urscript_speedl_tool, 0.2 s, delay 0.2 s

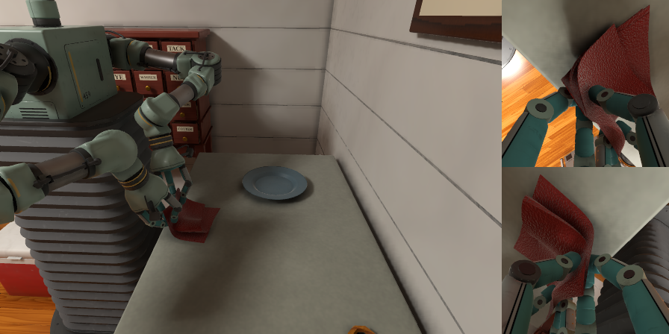R -206 455 576, 25 92 29, -97 23 8, 0, tips 0 -13 147, 5 2 147, -5 3 147. L -202 456 661, 22 93 -29, 97 -23 0, 1, tips 0 12 147, 5 -4 148, -4 -4 148. Camera 500, 0 47 88, 100 -1 0

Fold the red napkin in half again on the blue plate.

speedl(in_tool([-0.063, -0.122, -0.127, -0.06, 0.00, 0.01]), a=5) # right
rq_move(188) # right
set_thumb([0.000, 0.000, 0.000]) # right
set_index([0.000, 0.000, 0.000]) # right
set_middle([0.000, 0.000, 0.000]) # right
speedl(in_tool([-0.027, 0.119, -0.142, 0.05, 0.00, -0.01]), a=5) # left
rq_move(184) # left
set_thumb([0.000, 0.000, 0.000]) # left
set_index([0.000, 0.000, 0.000]) # left
set_middle([0.000, 0.000, 0.000]) # left
